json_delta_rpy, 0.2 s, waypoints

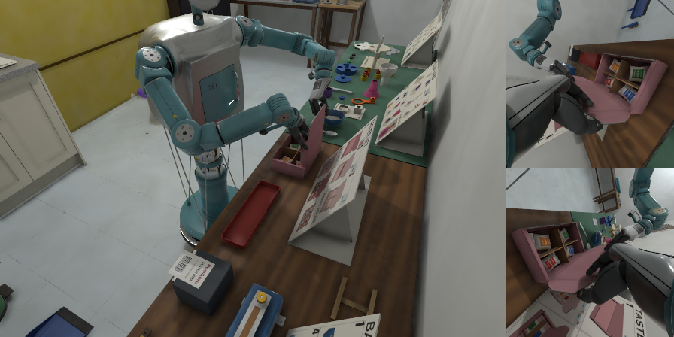R 541 -17 171, 44 18 -88, -38 93 -1, 20, tips 13 22 124, 16 71 126, 6 44 75. L 507 188 171, 48 -2 -88, 4 100 1, 20, tips 13 -22 125, 15 -71 126, 7 -43 75. Base. Camera 910 -791 772, -47 60 -65, 80 60 -2

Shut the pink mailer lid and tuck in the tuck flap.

{"right": {"position": {"x": -3.2, "y": 0.9, "z": 0.2}, "rotation": {"roll": 0.5, "pitch": -1.0, "yaw": -7.0}, "grip": 0.20, "thumb": {"thumb_x": 2.3, "thumb_y": 1.2, "thumb_z": 0.4}, "index": {"index_x": -0.7, "index_y": -0.2, "index_z": 0.2}, "middle": {"middle_x": 0.0, "middle_y": 0.0, "middle_z": 0.1}}, "left": {"position": {"x": -3.7, "y": -2.4, "z": 0.1}, "rotation": {"roll": -0.3, "pitch": -1.1, "yaw": 7.0}, "grip": 0.20, "thumb": {"thumb_x": 1.8, "thumb_y": -0.9, "thumb_z": 0.0}, "index": {"index_x": 0.2, "index_y": 0.4, "index_z": -0.8}, "middle": {"middle_x": 0.0, "middle_y": 0.0, "middle_z": 0.1}}, "base": {"forward": 0.2, "left": 0.3, "turn_left": 0.0}}
